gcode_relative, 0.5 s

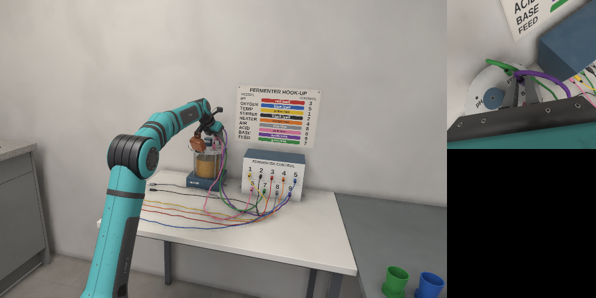R 998 1 269, 63 -23 -74, -35 -94 0, 14. Camera -336 -468 652, 91 30 -30, 33 -94 4

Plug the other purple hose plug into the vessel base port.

G91 G1 X0.4 Y-0.5 Z-14.8 A1.0 B-1.0 C-0.1 S0.0
